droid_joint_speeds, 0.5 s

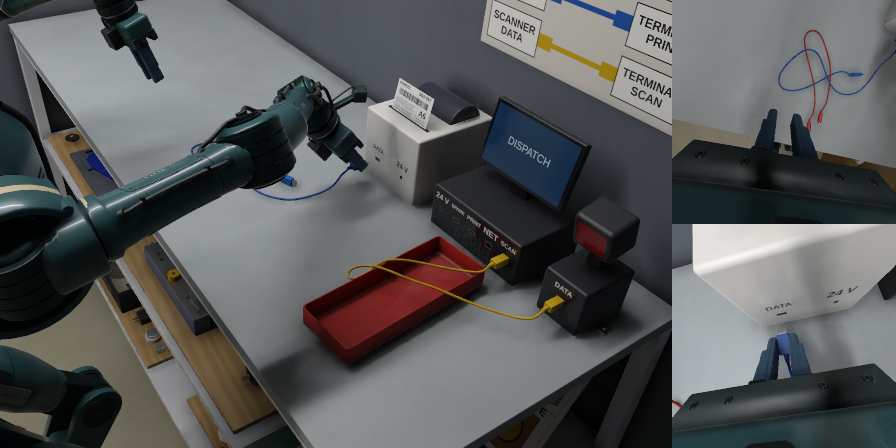R joints 99 4 -117 55 77 -55 67, 700 -51 53, 61 -6 -79, -10 -100 0, 16. L joints 95 64 -72 112 93 -93 51, 455 265 182, 29 -14 -95, 0 -99 14, 20. Torso joints 337. Base. Camera -53 -878 754, 52 60 -61, 77 -63 3

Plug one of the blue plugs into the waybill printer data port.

[-0.04, -0.03, 0.03, -0.14, 0.04, 0.01, -0.13, 1.00, 0.00, 0.00, 0.00, 0.00, 0.00, 0.00, 0.00, 0.82, 0.000, 0.000, 0.000, 0.000]
